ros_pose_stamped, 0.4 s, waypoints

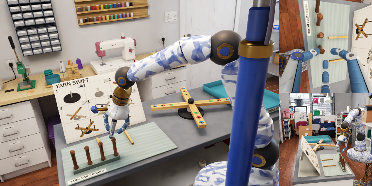R 330 439 144, 18 28 -94, 94 -33 8, 34, tips 0 -25 147, 22 12 147, -22 13 146. Base. Camera -421 426 641, 90 -13 -42, -18 -98 -8
pose: {position: {x: 0.3298, y: 0.4387, z: 0.1435}, orientation: {x: -0.800, y: -0.575, z: -0.158, w: 0.062}}
gripper: {position: 0.0344}
thumb: {thumb_x: 0.0000, thumb_y: -0.0254, thumb_z: 0.1468}
index: {index_x: 0.0216, index_y: 0.0121, index_z: 0.1467}
middle: {middle_x: -0.0220, middle_y: 0.0127, middle_z: 0.1465}
base: {forward: 0.0000, left: 0.0000, turn_left: 0.000}

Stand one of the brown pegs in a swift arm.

pose: {position: {x: 0.3282, y: 0.4405, z: 0.0915}, orientation: {x: -0.797, y: -0.579, z: -0.159, w: 0.066}}
gripper: {position: 0.0342}
thumb: {thumb_x: 0.0000, thumb_y: -0.0246, thumb_z: 0.1470}
index: {index_x: 0.0213, index_y: 0.0122, index_z: 0.1466}
middle: {middle_x: -0.0214, middle_y: 0.0125, middle_z: 0.1468}
base: {forward: -0.0001, left: -0.0001, turn_left: 0.000}
